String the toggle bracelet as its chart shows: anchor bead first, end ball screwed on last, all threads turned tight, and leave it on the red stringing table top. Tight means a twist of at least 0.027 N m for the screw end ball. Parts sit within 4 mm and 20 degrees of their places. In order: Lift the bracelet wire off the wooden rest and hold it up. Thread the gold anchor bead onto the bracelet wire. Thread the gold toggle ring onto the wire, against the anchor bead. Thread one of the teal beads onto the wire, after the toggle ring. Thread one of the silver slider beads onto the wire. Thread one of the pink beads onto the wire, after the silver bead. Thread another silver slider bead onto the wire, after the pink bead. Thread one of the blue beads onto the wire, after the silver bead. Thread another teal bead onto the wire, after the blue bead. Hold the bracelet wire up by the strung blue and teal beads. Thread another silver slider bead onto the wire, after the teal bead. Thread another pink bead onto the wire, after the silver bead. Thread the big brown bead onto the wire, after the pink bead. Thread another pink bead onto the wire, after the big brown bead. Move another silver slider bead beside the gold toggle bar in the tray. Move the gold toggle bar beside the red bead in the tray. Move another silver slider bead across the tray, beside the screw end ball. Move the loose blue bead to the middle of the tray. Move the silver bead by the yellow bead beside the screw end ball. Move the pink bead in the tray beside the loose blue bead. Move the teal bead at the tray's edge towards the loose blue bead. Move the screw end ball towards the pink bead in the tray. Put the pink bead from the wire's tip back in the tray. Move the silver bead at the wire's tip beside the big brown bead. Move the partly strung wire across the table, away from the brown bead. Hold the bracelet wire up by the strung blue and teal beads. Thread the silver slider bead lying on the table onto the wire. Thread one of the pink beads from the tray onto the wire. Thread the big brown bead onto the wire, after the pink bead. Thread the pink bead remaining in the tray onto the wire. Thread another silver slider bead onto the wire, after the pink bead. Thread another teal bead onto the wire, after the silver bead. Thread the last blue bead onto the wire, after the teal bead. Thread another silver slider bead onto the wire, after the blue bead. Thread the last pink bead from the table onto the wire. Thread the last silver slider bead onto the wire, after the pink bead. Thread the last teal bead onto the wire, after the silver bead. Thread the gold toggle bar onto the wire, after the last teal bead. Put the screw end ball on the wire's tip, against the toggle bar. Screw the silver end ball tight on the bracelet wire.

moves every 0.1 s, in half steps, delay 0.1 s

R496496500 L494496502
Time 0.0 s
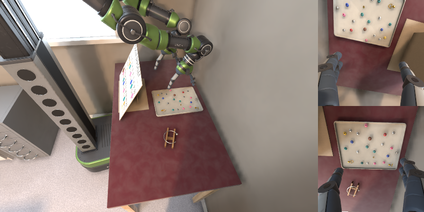C550 R534642409500600500596500530126t500425646i512574647m488574647e473555390 L514634441500600500404500470126t500575645i512426647m488426647e453542461

hold
hold
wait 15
R496500500t500501500i500499500m500499500 Lt500499500i500501500m500501500
R500508494504494498500t500509500i500491500m500491500 L492498498500494498500t500491500i500509500m500509500
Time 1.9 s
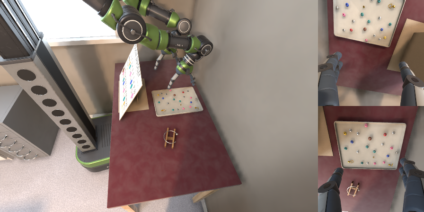C550 R534642408500600500596500530126t500425646i512574647m488574647e473555390 L514634441500600500404500470126t500575645i512426647m488426647e454541461

R504518484508484496500t500512500i500488500m500488500 L490502494502486496500t500488500i500512500m500512500
R507534468510472494500t500511500i500489500m500489500 L486508488502480494500t500489500i500511500m500511500
R505546456510462492500t500510499i500490499m500490499 L484514482502476494500t500489500i500511500m500511500
R501548448510456492500t500511500i500489500m500489500 L481516476502478494500t500489500i500511500m500511500
R495544448508452492500t500511500i500489500m500489500 L483518474502478496500t500489500i500511500m500511500
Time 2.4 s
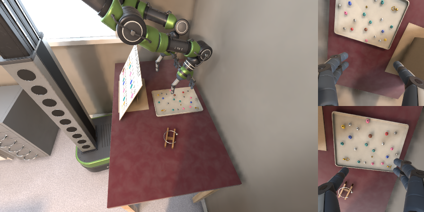C550 R535647404502600505590496543100t500440646i512558647m488558647e473555388 L513635439502600501408502461101t500560646i512442647m488442647e449548461

R487534452506450492500t500512500i500488500m500488500 L483520472502482496500t500489500i500511500m500511500
R481526456504450492500t500511497i500489496m500489496 L483520474502482496500t500489498i500511497m500511497
R477518463504448492500t500511493i500489492m500489492 L483520476500484496500t500489494i500511493m500511493
R473512467502448492500t500512486i500487485m500487485 L483518476500486496500t500488488i500512487m500512487
R471508473502448492500t500512486i500488487m500488487 L483518478500488496500t500488486i500512487m500512487
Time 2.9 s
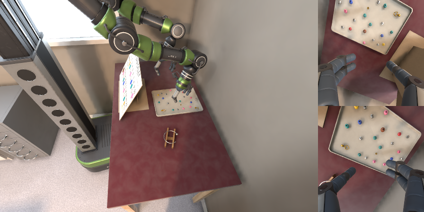C550 R534654395504599511571489569064t500458641i512540642m488540642e467562384 L511639434504600503413505450065t500542642i512460642m488460642e444552460

R469504475502450492500t500511490i500489491m500489491 L485516478500488496500t500489489i500511490m500511490
R469502477502450492500t500511496i500490497m500490497 L488516480500488496500t500489494i500510495m500510495
R469502479500450492500t500510499i500488499m500488499 L488516480502490498500t500490498i500509499m500509499
R472500483500448492500t500512500i500489500m500489500 L488516480502490498500t500487500i500512500m500512500
R472500485500448494500t500506498i500496499m500496499 L488514480502490498500t500495498i500504499m500504499
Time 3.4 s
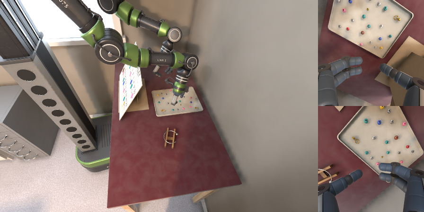C550 R528655391505599514544485589029t500476630i512522631m488522631e454571380 L509643430506600504418507444032t500525630i512476631m488476631e442555459

R474500489500448494500t500503500i500498500m500498500 L488512482500490498500t500498500i500503500m500503500
R474500489500450494500t500504498i500497499m500497499 L488512484500490498500t500497498i500503499m500503499
R476500491500450494500t500510495i500492497m500492497 L488512486500492498500t500489495i500508497m500508497
R478500493500450494500t500502500i500499500m500499500 L490512486500492496500t500498499i500501499m500501499
R480500495500448494500t500506498i500495499m500495499 L490510486500492496500t500494497i500506498m500506498
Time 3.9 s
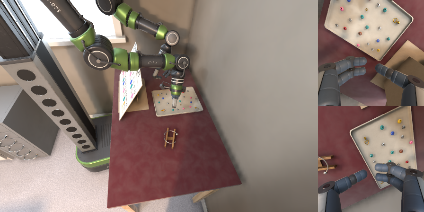C550 R524655388504599516511484598011t500486626i512514629m488514629e443576378 L507646426507600505421508439013t500515626i512484629m488484629e440556457

R482500494500448494500t500496503i500502502m500502502 L490510486500492496500t500504503i500498502m500498502
R484500496500448494500 L490508488500492498500t500498500i500502500m500502500
R484502496500450494500 L490508488500492498500t500503503i500498502m500498502
R486502496500450494500 L492508490500492498500
R488504496500450494500 L492508490500492498500
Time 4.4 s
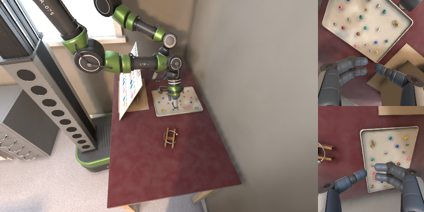C550 R521656387501599517477484596015t500483629i512515630m488515630e434579376 L506648424508600506425510435013t500515628i512485630m488485630e438557456

R490504498500448494500 L494506490500492498500
R492504500500448494500 L492506490502492498500
R492504500500448496500 L492504492502494498500
R494504500500450496500 L492504492500494498500
R496504500500450496500 L494504494500494498500
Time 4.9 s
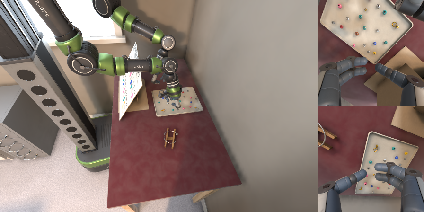C550 R520657387498599517446485583016t500483629i512516630m488516630e428581374 L505649422509599507428511431016t500517629i512484631m488484631e437558456

R496506500500450496500 L494504494500492498500
R496506500500448496500 L494504496
R498506500502448496500 L494504496500494498500
R498504500502448496500 L496502498500494498500
R498504502502448496500 L496502498500494498500
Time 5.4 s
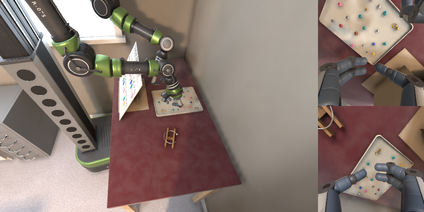C550 R519658387495599516421486560016t500483629i512516630m488516630e425581373 L504651420509599508431512428016t500517629i512484631m488484631e436559455

R498504502500448496500 L496500498500494498500
R500504502500450496500 L496500498500494498500
R500502502500450496500 L496500498500494498500
R500502500500450496500 L496500500500494498500
R498500502500456498500 L496500500502494500500
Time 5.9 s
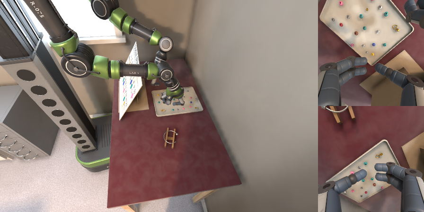C550 R519659387492599514405488530016t500483629i512516630m488516630e424581372 L504651420510599508434513426016t500517629i512484631m488484631e435560455

R498500502500466498500
R498498502
R500498500500490498500
hold
hold
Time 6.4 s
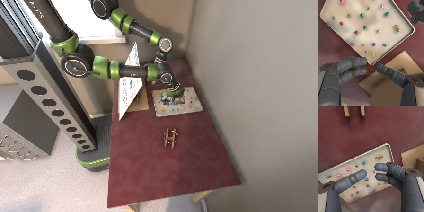C550 R520660387490599512401489513016t500483629i512516630m488516630e424581372 L504651420510599509436513424016t500517629i512484631m488484631e435560455

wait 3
R496498502
R494496502 L494496502
hold
R494496502
hold
hold
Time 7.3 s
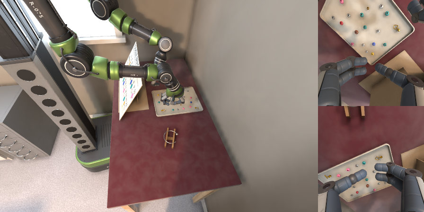C550 R519659387490599512401489512016t500483629i512516630m488516630e424582372 L504651420510599509436513424016t500517629i512484631m488484631e434561455

hold
hold
B503493500
B509482499
B516469498
L504500494500500500500 B522458497
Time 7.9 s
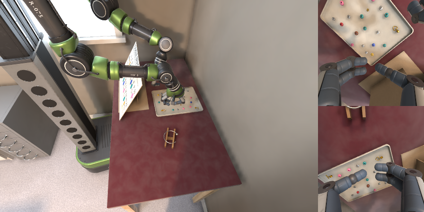C550 R520659385491599512401489512016t500483629i512516630m488516630e426582370 L505651418510599509436513424016t500517629i512484631m488484631e436561453

B526449496
B528443496
B529442496
B528444496
B526449496
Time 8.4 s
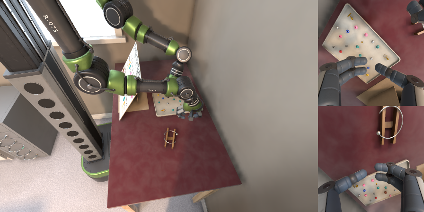C550 R541660362490599512402489514016t500483629i512516630m488516630e445582348 L526651395510599509435513425016t500517629i512484631m488484631e456561432

B521457497
B516468498
B510481498
L494496504
hold
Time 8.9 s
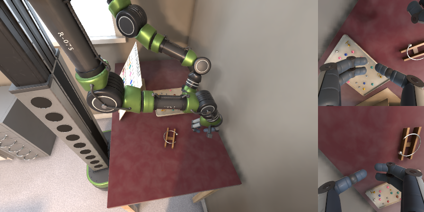C550 R556660344490599513402489515016t500483629i512516630m488516630e459582332 L541651377510599509434513426016t500517629i512484631m488484631e471562415

hold
hold
hold
hold
hold
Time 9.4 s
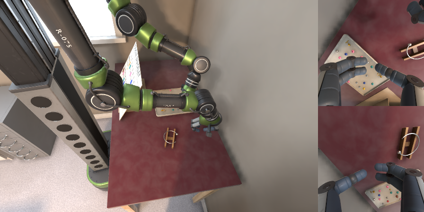C550 R555659345491599512402489515016t500483629i512516630m488516630e459582332 L541651378510599508434513426016t500517629i512484631m488484631e472561415

hold
hold
hold
hold
hold
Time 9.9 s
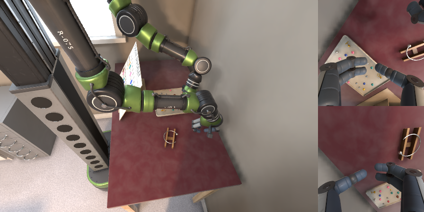C550 R555659344491599512402489515016t500483629i512516630m488516630e459582332 L541651377510599509434513426016t500517629i512484631m488484631e472561415

hold
hold
R498506502e502508500 L496506502e502506500
R496520502e502522500 L496520502e502520500
R496536502e502538500 L496538502e502538500
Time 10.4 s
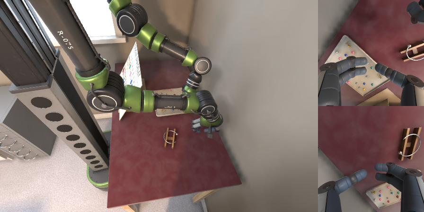C550 R556660344491599512402489515016t500483629i512516630m488516630e460582332 L541651377510599509434513426016t500517629i512484631m488484631e472561415

R496546500e502548500 L498546502e504546500
R498542500e502546500 L498542502e504544500
R498528500 Le502528500
L498512500
hold
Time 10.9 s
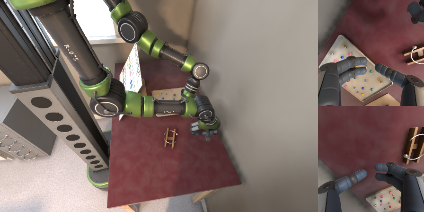C550 R555667344491599512402489515016t500483629i512516630m488516630e459589332 L541658378510599509434513426016t500517629i512484631m488484631e472569415

hold
L496500502
hold
hold
R502496498500502498500 L494500498498492500500
R504496494498504498500 L486502491496482502500
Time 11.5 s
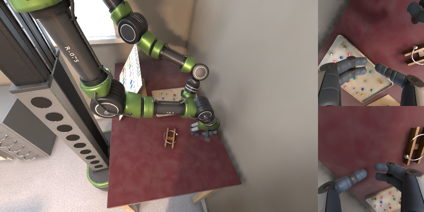C550 R555668344491599512402489515016t500483629i512516630m488516630e459590332 L541659378510599509434513426016t500517629i512484631m488484631e472569415

R505496490498506498500 L467506474494468504500
R507498490498508498500 L446514457492458506500
R504500494 L425522438490452506500
R498504496 L410528426488450507500
R490502491500498500500 L408530424488448507500
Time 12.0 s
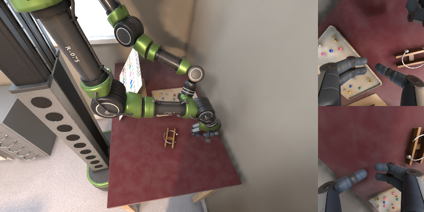C550 R557668342492599512402490518016t500483629i512516630m488516630e460590331 L535661372506600507450509414016t500517629i512484631m488484631e466573415

R485502481500496500500 L416532430488450507500
R487500477502494502500 L439526449490456506500
R491500478502494502500 L460522470492466504500
L481512487494478502500
R498500494500496500500
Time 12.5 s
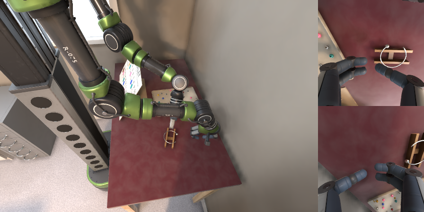C550 R555668340492599512402490517016t500483629i512516630m488516630e459590331 L522666360501600502476502403016t500517629i512484631m488484631e454580415

R498500498 L496502500
hold
R496498500
hold
L498500498
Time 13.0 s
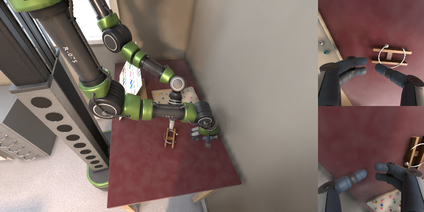C550 R555668338491599512402489514016t500483629i512516630m488516630e459590331 L520668359500600500483500401016t500517629i512484631m488484631e453581416

L500512490
L501524480500498500500
L501536472
L500540468
L501538474
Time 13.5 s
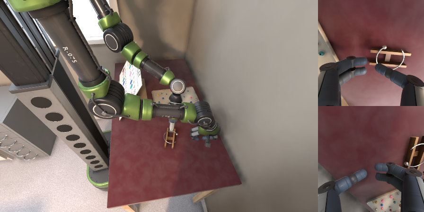C550 R555668338491599512402489515016t500483629i512516630m488516630e459590331 L520671357500600500484500401016t500517629i512484631m488484631e455579413

L499534486
L498526496
L496520502
L496512502
L496510502
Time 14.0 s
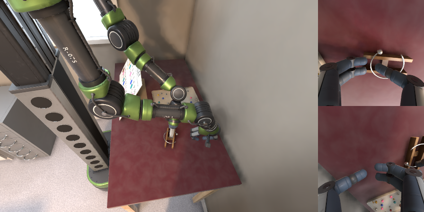C550 R555668338491599512402489515016t500483629i512516630m488516630e459590331 L521677353500600500484500401016t500517629i512484631m488484631e462573408

hold
L498502500
hold
hold
hold
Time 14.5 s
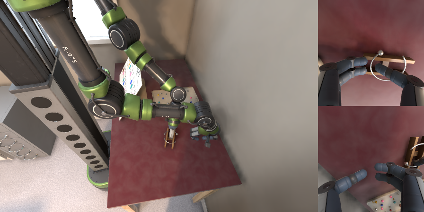C550 R555668338491599512402489515016t500483629i512516630m488516630e459590331 L521678353500600500484500401016t500517629i512484630m488484631e464572407

L494500502498492500500
L492500502498486500500
L492500502498486500500i500499502
L492500502
hold
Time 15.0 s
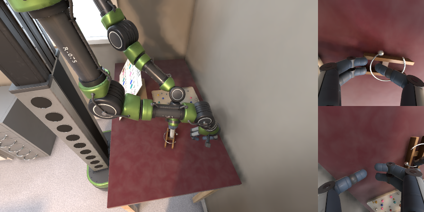C550 R555668338491599512402489515016t500483629i512516630m488516630e459590331 L521678353500600500489500401015t500517629i512485630m488484631e461574408

L494502502500498500500
Li500498502
hold
Lt500496500i500503501m500504500
Lt500495500i500504501m500505500
Li500504501m500505500
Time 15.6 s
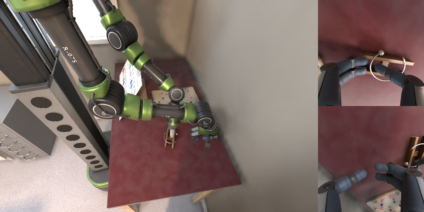C550 R555668338491599512402489515016t500483629i512516630m488516630e459590331 L520678353500600500491500400013t500515629i512486630m488485631e461575409

L494500502t500495500i500504501m500505500
Lt500495500i500504501m500505500
Lt500495500i500504501m500505500
Lt500495500i500504501m500505500
Li500504500m500505499
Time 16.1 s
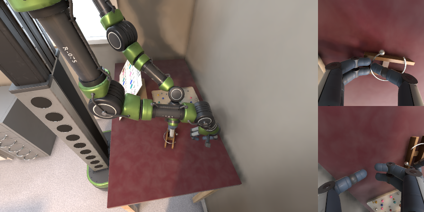C550 R555668338491599512402489515016t500483629i512516630m488516630e459590331 L520678353500600500491500400000t500508629i512492630m488492631e460575409

Lt500499499i500501500m500502499
Lt500498498i500501499m500502498
Lt500497498i500502499m500503498
hold
L496498502t500497499
hold
Li500503499
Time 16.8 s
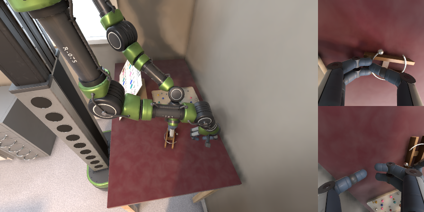C550 R555668338491599512402489515016t500483629i512516630m488516630e459590331 L520678353500600500491500400000t500505628i512493630m488494630e460575409

Lt500499500
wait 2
Li500501499m500501499
Lt500500499i500499500m500499500
Lt500502500i500498500m500498500
Lt500503500i500497500m500497500
Lt500505500i500495500m500495500
Lt500509500i500491500m500491500
Lt500509501i500489501m500490500
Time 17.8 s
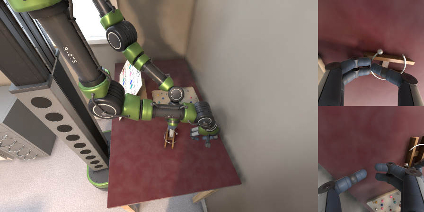C550 R555668338491599512402489515016t500483629i512516630m488516630e459590331 L520679354500600500491500400001t500508628i512490629m488491630e460575409

Li500490501m500491500
Lt500504501i500492501m500493500
Li500494501
L498494500
L498486500i500498502m500500501
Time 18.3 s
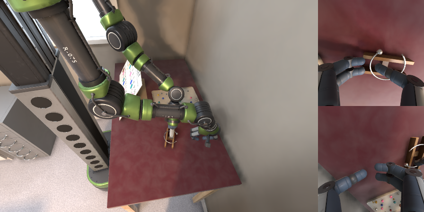C550 R555668338491599512402489515016t500483629i512516630m488516630e459590331 L520678353500600500491500400020t500517629i512479630m488480630e460575409

L498472500m500503500
L498458502i500504500m500504500
L496456502i500506499
hold
hold
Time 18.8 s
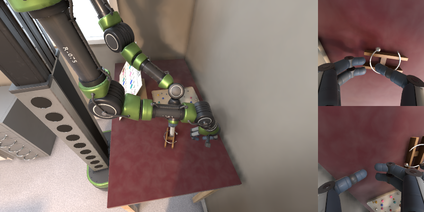C550 R555668338491599512402489515016t500483629i512516630m488516630e459590331 L520673354500600500491500400018t500517629i512481631m488483630e456578412

Li500502500
hold
hold
L498510504500490500500
L498520504502482500500
L496528506502482500500
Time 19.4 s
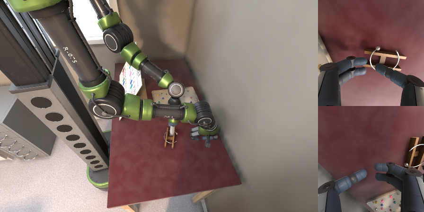C550 R555668338491599512402489515016t500483629i512516630m488516630e459590331 L520672353500600500491500400016t500517629i512484631m488484630e455579412

L496528504
L498526502
L498520500
L498514500
L498510502
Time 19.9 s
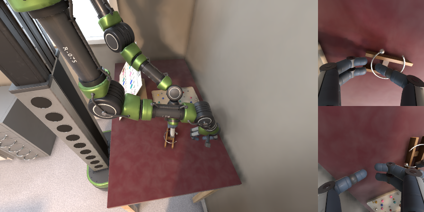C550 R555668338491599512402489515016t500483629i512516630m488516630e459590331 L520677354500600501499501400016t500517629i512484631m488484630e457577411

hold
L498502502
hold
Lm500500501
Li500499501
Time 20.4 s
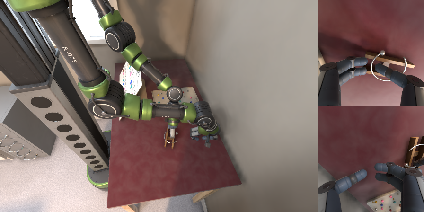C550 R555668338491599512402489515016t500483629i512516630m488516630e459590331 L520678354500600501499501400016t500517629i512485630m488484630e458576410

hold
Lt500496500i500503501m500503501
Li500504501m500504501
Lt500495501i500504501m500504501
Lt500495501i500504501m500504501
Lt500495500i500504500m500504500
Lt500494500i500504501m500504501
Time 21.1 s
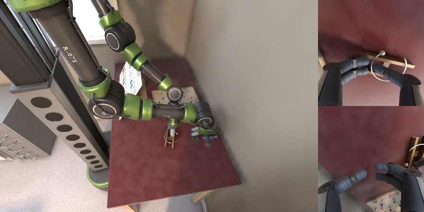C550 R555668338491599512402489515016t500483629i512516630m488516630e459590331 L520678354500600501499501400006t500512630i512489630m488489630e458576410

Lt500495500i500504501m500504501
Li500504501m500504501
Lt500499499i500500501m500500501
Lt500496497i500502499m500502499
Lt500492494i500504497m500504497
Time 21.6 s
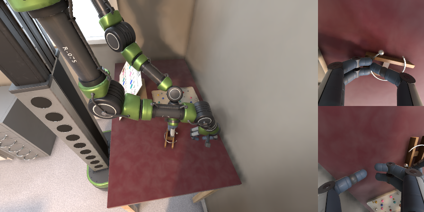C550 R555668338491599512402489515016t500483629i512516630m488516630e459590331 L520678354500600501499501400000t500506630i512493631m488493631e458576410

L496500500t500491494i500506496m500506496
Lm500507496
Li500506497m500506497
Lt500497498i500504498m500504498
Lt500499500i500502499m500502499
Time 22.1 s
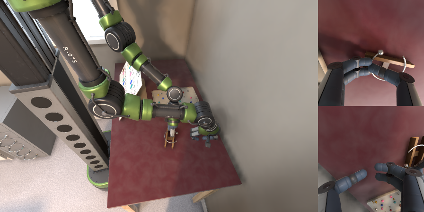C550 R555668338491599512402489515016t500483629i512516630m488516630e459590331 L520678354500600501499501400000t500503627i512494630m488493630e458577410

L498498502
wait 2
L498490502
L498482502
L498468502
L496456502
L496442500t500498499i500503499
L496434502500502498500m500503499
